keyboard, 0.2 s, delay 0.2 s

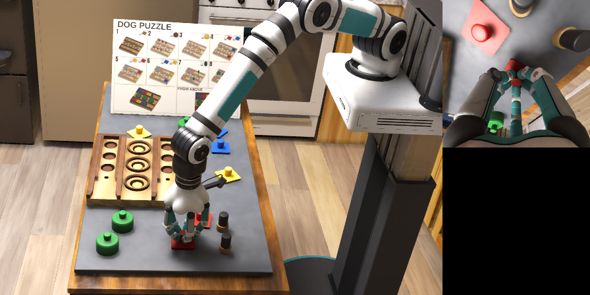R 1 985 1139, 0 100 0, -33 0 -94, 18, tips 0 -16 148, 16 -5 147, 10 14 148, -10 15 148, -16 -5 148. Base. Camera 1033, 5 54 84, 100 -9 0

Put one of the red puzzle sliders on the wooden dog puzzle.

> a25 r18 w27 x17 thumb 0 1 -1 index -2 0 -1 middle 0 -2 -1 ring 1 -2 -1 little 1 0 -1
